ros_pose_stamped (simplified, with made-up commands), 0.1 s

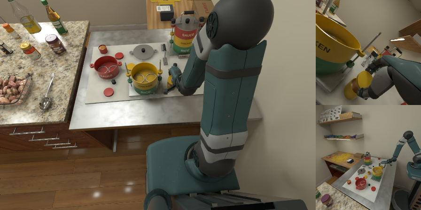R 509 48 101, 29 2 -96, 95 7 29, 53, tips 15 13 125, 24 81 126, 6 82 125. Base. Head -4 62. Camera 4 168 764, 46 -3 -88, -7 -100 0
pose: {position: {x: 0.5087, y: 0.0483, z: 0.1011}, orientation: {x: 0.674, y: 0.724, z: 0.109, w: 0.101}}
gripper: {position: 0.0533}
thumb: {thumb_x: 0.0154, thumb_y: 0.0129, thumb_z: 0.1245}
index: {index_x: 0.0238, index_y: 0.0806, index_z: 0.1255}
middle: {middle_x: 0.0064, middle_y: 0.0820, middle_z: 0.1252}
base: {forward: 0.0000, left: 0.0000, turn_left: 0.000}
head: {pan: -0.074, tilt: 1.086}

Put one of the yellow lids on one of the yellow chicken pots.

pose: {position: {x: 0.5078, y: 0.0494, z: 0.0910}, orientation: {x: 0.674, y: 0.724, z: 0.109, w: 0.101}}
gripper: {position: 0.0384}
thumb: {thumb_x: 0.0161, thumb_y: 0.0253, thumb_z: 0.1235}
index: {index_x: 0.0237, index_y: 0.0755, index_z: 0.1254}
middle: {middle_x: 0.0064, middle_y: 0.0751, middle_z: 0.1242}
base: {forward: 0.0002, left: 0.0000, turn_left: 0.000}
